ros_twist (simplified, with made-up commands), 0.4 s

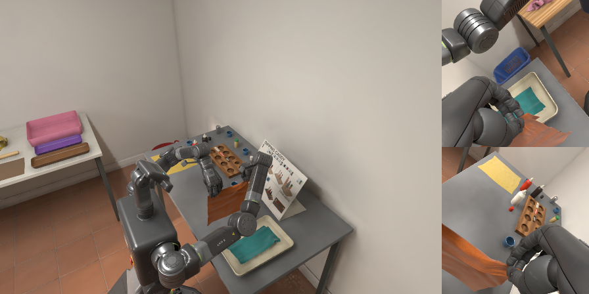R 552 100 284, 0 1 -100, 0 100 1, 0, tips 15 43 122, 21 57 125, 4 56 124, -13 53 122, -28 54 109. L 346 99 284, 1 -2 -100, 0 100 -2, 0, tips 17 -46 122, 21 -59 125, 4 -57 124, -13 -54 122, -27 -55 109. Base. Camera -76 -811 1281, 38 72 -58, 87 -49 -2

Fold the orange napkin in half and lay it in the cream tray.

right_twist: {linear: {x: 0.019, y: -0.057, z: -0.002}, angular: {x: 0.00, y: 0.00, z: 0.02}}
right_gripper: {position: 0.000}
right_thumb: {thumb_x: 0.000, thumb_y: 0.000, thumb_z: 0.000}
right_index: {index_x: 0.000, index_y: 0.000, index_z: 0.000}
right_middle: {middle_x: 0.000, middle_y: 0.000, middle_z: 0.000}
right_ring: {ring_x: 0.000, ring_y: 0.000, ring_z: 0.000}
right_little: {little_x: 0.000, little_y: 0.000, little_z: 0.000}
left_twist: {linear: {x: 0.020, y: -0.062, z: 0.000}, angular: {x: 0.00, y: 0.00, z: 0.02}}
left_gripper: {position: 0.000}
left_thumb: {thumb_x: 0.000, thumb_y: 0.000, thumb_z: 0.000}
left_index: {index_x: 0.000, index_y: 0.000, index_z: 0.000}
left_middle: {middle_x: 0.000, middle_y: 0.000, middle_z: 0.000}
left_ring: {ring_x: 0.000, ring_y: 0.000, ring_z: 0.000}
left_little: {little_x: 0.000, little_y: 0.000, little_z: 0.000}
cmd_vel: {linear: {x: 0.000, y: 0.000}, angular: {z: 0.000}}
